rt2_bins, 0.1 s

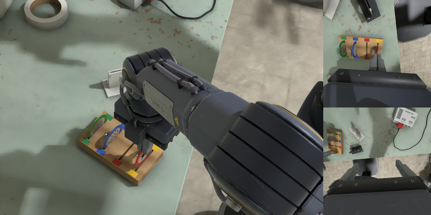R 442 -255 284, 0 0 -100, 0 -100 0, 110. L 447 56 86, 0 0 -100, -94 34 0, 1. Camera 349 499 884, 9 -56 -83, -96 -26 7

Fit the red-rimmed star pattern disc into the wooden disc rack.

0 128 128 128 128 128 128 0 128 129 124 128 128 128 255
